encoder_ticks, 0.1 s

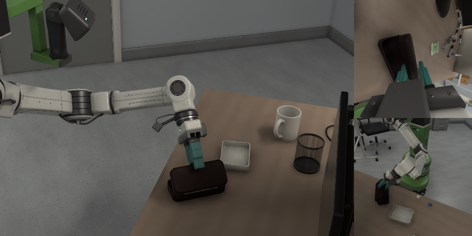R joints -86 58 66 76 -92 -82 -27, 801 310 848, 50 -48 -72, 52 -50 69, 30. Torso joints 302. Camera 1301 -828 1765, -38 76 -52, 89 46 2
1069,2712,2795,2915,1003,1110,1744,30,302

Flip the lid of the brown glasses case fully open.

1078,2732,2802,2919,1017,1102,1720,14,302
